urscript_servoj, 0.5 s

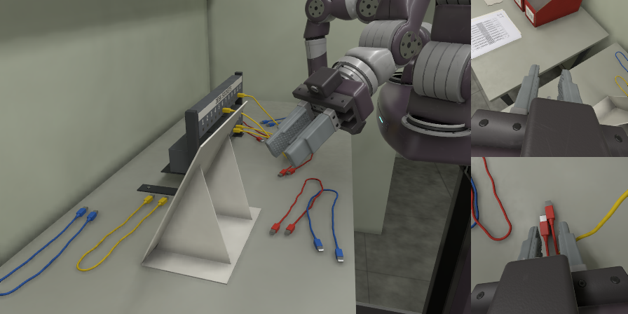R joints 23 53 27 110 -79 -45 -14, 379 -156 65, 29 63 -72, 91 -42 0, 27. L joints 55 -3 23 132 -9 -31 4, 320 526 364, 55 64 -53, 76 -65 -1, 29. Torso joints 788. Base. Camera 263 987 563, 24 -88 -41, -97 -26 -1
servoj([0.4072, 0.9311, 0.4776, 1.9114, -1.3709, -0.7918, -0.2463]) # right
rq_move(183) # right
servoj([0.9578, -0.0511, 0.4068, 2.3040, -0.1586, -0.5331, 0.0774]) # left
rq_move(177) # left
set_torso([0.788])
set_base([0.000, 0.000, 0.0000])

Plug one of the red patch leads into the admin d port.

servoj([0.2538, 0.9653, 0.4775, 1.8561, -1.2649, -0.8061, -0.2076]) # right
rq_move(191) # right
set_base([0.000, 0.000, 0.0002])
